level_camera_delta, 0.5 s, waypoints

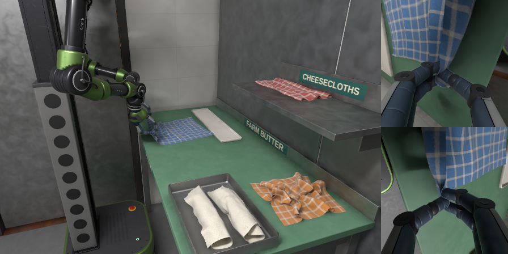R -194 524 1183, 53 83 17, 79 -56 26, 0, tips 0 -2 141, 12 6 145, -12 5 145. L -257 524 1415, 53 83 17, -79 56 -26, 0, tips 0 0 144, 12 -7 146, -12 -7 146. Base. Camera 1393, 0 39 92, 100 1 0

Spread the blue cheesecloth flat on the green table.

R461547487497499508500t500511494i500488494m500489494 L462548487497500507500t500484490i500515492m500516493 B500500500
